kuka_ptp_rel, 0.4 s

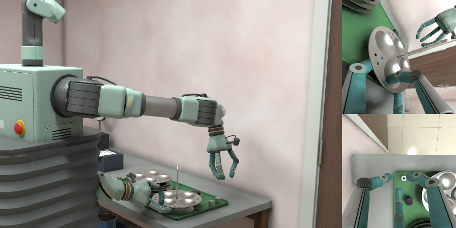R joints 81 33 -90 64 -145 114 35, 601 -347 116, -6 -29 -96, -75 64 -15, 36, tips 0 -26 147, 23 13 146, -22 13 146. L joints 36 -10 -102 90 -6 -100 -60, 400 -237 56, 89 -37 -28, 27 -7 96, 51, tips 0 -19 121, 33 -22 146, -34 -24 146. Torso joints 430. Base. Camera -832 -1182 594, 79 60 -15, 61 -79 2

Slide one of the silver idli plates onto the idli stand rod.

R: PTP_REL {A1 -0.01, A2 -0.02, A3 0.00, A4 -0.05, A5 0.00, A6 -0.01, A7 -0.03}
R: GRIP(36.7)
L: GRIP(64.1)
L: SET_thumb({thumb_x 0.0, thumb_y 22.9, thumb_z 21.8})
L: SET_index({index_x 18.8, index_y -14.1, index_z -0.2})
L: SET_middle({middle_x -18.9, middle_y -15.1, middle_z 0.1})
